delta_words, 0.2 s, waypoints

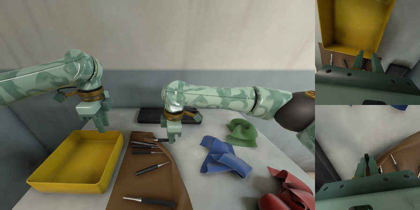R 57 354 303, 0 100 1, -1 1 -100, 12. L -200 272 291, 0 100 0, 0 0 100, 24. Base. Head 0 32. Camera 1243, 0 52 85, 100 0 0

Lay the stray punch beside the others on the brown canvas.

R right 2 up 5 near 3 cw 4 close 4 L right 0 B500500500 E499500
